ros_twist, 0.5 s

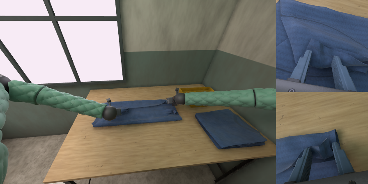R 874 -180 36, 68 16 -71, 23 -97 0, 38. L 673 270 44, 69 17 -70, 24 -97 0, 38. Base. Head 8 35. Camera 151 13 633, 81 11 -58, 14 -99 0

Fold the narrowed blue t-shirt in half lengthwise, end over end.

right_twist: {linear: {x: -0.020, y: -0.005, z: 0.036}, angular: {x: -0.01, y: 0.05, z: 0.01}}
right_gripper: {position: 0.038}
left_twist: {linear: {x: -0.020, y: -0.008, z: 0.032}, angular: {x: -0.01, y: 0.05, z: 0.00}}
left_gripper: {position: 0.038}
cmd_vel: {linear: {x: 0.000, y: 0.000}, angular: {z: 0.000}}
head: {pan: 0.00, tilt: 0.00}
